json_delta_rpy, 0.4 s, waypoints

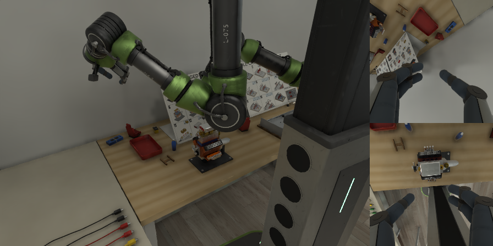R 251 116 1031, -2 -2 -100, 13 -99 2, 62, tips 0 -41 146, 12 39 146, -12 39 146. L 406 406 1161, 54 -35 -77, 65 75 11, 30, tips 0 24 145, 12 -23 147, -12 -24 147. Base. Camera -402 515 1421, 79 -35 -50, -42 -91 -3

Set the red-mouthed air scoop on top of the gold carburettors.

{"right": {"position": {"x": -28.5, "y": -6.5, "z": 25.9}, "rotation": {"roll": 0.0, "pitch": 0.5, "yaw": 0.0}, "thumb": {"thumb_x": 0.0, "thumb_y": 0.1, "thumb_z": 0.1}, "index": {"index_x": 0.0, "index_y": 0.5, "index_z": 0.0}, "middle": {"middle_x": 0.0, "middle_y": 0.3, "middle_z": 0.0}}, "left": {"position": {"x": -0.5, "y": -0.2, "z": 0.3}, "thumb": {"thumb_x": 0.0, "thumb_y": -0.5, "thumb_z": -0.1}, "index": {"index_x": 0.0, "index_y": -0.4, "index_z": -0.1}, "middle": {"middle_x": 0.0, "middle_y": -0.2, "middle_z": -0.1}}}
